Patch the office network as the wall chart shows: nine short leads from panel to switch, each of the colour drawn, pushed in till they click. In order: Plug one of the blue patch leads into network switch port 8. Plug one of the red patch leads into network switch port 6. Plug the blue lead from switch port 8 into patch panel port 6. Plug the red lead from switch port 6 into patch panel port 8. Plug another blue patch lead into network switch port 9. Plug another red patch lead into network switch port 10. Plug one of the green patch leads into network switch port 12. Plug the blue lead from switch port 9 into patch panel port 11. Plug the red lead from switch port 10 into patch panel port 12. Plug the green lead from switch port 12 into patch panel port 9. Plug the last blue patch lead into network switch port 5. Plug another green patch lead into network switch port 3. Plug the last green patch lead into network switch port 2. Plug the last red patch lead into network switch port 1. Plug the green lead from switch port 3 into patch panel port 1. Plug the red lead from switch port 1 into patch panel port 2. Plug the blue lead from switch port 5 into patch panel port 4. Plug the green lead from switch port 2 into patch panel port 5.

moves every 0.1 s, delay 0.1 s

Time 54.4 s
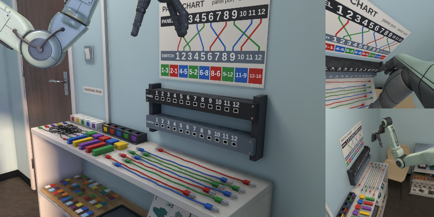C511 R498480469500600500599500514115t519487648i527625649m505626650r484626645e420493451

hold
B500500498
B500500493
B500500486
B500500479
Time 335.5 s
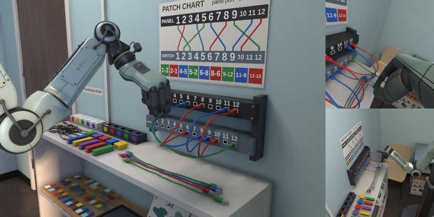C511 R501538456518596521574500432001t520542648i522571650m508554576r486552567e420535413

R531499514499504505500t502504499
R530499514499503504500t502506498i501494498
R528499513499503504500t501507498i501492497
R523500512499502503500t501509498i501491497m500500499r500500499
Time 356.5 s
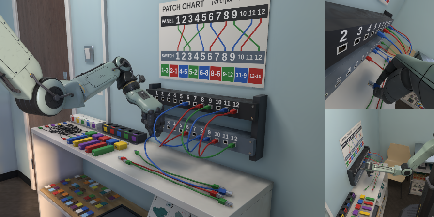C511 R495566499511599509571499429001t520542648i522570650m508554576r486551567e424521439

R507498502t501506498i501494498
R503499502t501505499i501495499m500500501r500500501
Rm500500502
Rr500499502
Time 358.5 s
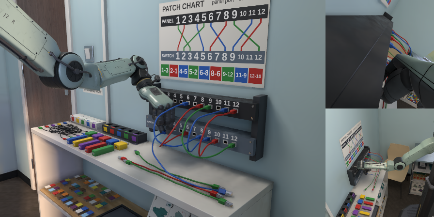C511 R504565505508600501565496424002t519542649i522571651m508554578r486550569e432506451

R507500507501501500500
R506499506
R504499504
R502499502
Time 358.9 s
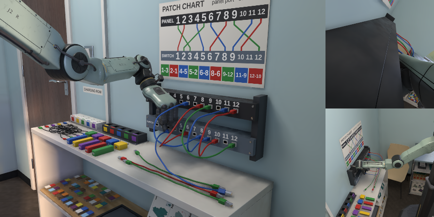C511 R506565508507600501565496424002t519542649i522571651m508554578r486550569e435501454

hold
hold
R500499501
hold
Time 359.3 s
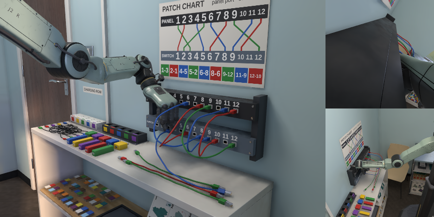C511 R507564508507600501565496424002t519542649i522571651m508554578r486550569e435501454

R500499502
R501500502
R502500502
R502500501t502505499
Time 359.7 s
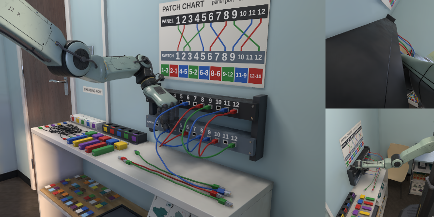C511 R507564509508600501565496424002t519542649i522571651m508554578r486550569e435499455

R502499502
R502500502
hold
hold
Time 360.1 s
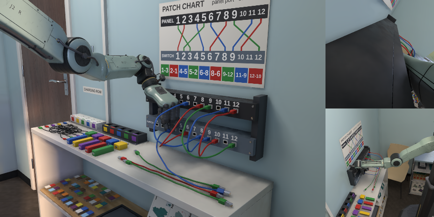C511 R508564509507600501565496424002t519541649i522571651m508554578r486550569e436497456

Rt503507498i501493497
Rt503508498i501492497m500500499r500501499
Rt503509498i501491497m500500498
Rt503510497i501490497
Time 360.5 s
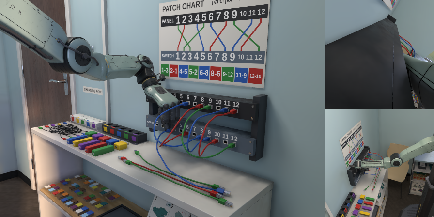C511 R508564509507600501565496424001t520542649i522570650m508554578r486551569e436498456

Rt503512496i502489496m500500498r500500499
Rt503514495i502486495
R501499501t503515495i502485494
R502499502
